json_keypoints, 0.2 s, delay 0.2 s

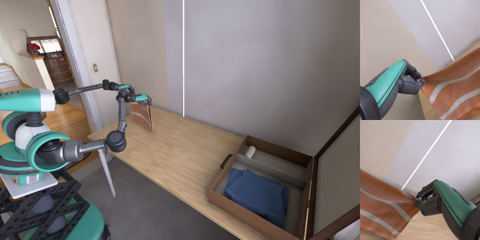R 745 -208 244, 46 -7 -89, 85 -26 46, 0, tips 18 44 122, 22 61 127, 3 58 126, -13 51 122, -27 52 109. L 806 33 245, 44 -18 -88, -86 21 -47, 0, tips 20 -48 121, 16 -62 126, 4 -53 124, -12 -51 122, -28 -53 110. Base. Camera -35 -1103 785, 69 52 -50, 60 -80 -1
{"right": {"points": [689.4, -199.5, 350.7, 735.9, -205.8, 239.8, 753.1, -211.0, 249.1], "thumb": [17.8, 43.9, 122.0], "index": [22.1, 60.6, 126.7], "middle": [3.2, 57.7, 126.1], "ring": [-12.6, 50.8, 122.0], "little": [-27.3, 52.1, 109.4]}, "left": {"points": [754.0, 54.6, 350.6, 797.6, 35.1, 240.1, 814.8, 31.0, 249.4], "thumb": [20.4, -47.9, 121.2], "index": [16.0, -62.0, 126.3], "middle": [4.1, -53.4, 124.4], "ring": [-12.3, -50.5, 121.7], "little": [-27.7, -52.6, 109.5]}, "base": [0.0, 0.0, 0.000]}

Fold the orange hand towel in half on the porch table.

{"right": {"points": [686.6, -199.5, 353.3, 733.6, -205.7, 242.6, 750.6, -210.8, 251.9], "thumb": [19.3, 71.2, 107.0], "index": [19.2, 37.3, 117.3], "middle": [4.3, 47.6, 121.1], "ring": [-12.5, 51.3, 121.8], "little": [-27.2, 52.5, 109.4]}, "left": {"points": [751.2, 54.5, 353.4, 795.2, 35.1, 243.1, 812.4, 31.0, 252.4], "thumb": [19.9, -71.6, 107.6], "index": [19.6, -37.9, 117.0], "middle": [4.4, -46.7, 120.8], "little": [-27.6, -53.1, 109.5]}, "base": [-0.8, 0.0, 0.000]}
